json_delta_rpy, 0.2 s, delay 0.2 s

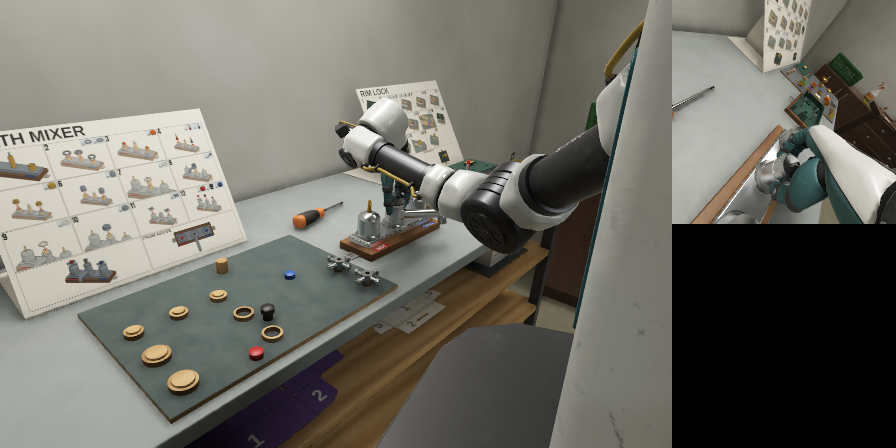R 463 -646 78, 0 0 -100, -2 -100 0, 30, tips 15 24 124, 24 69 125, 6 69 125, -9 40 59, -21 40 54. Base. Camera 79 219 434, 48 -78 -39, -85 -53 2

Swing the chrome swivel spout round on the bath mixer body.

{"arm": {"position": {"x": 0.4, "y": 0.2, "z": -0.1}, "grip": 0.39, "thumb": {"thumb_x": 0.0, "thumb_y": -6.8, "thumb_z": 0.6}, "index": {"index_x": 0.3, "index_y": 5.5, "index_z": 0.4}, "middle": {"middle_x": 0.0, "middle_y": 5.6, "middle_z": 0.6}}}
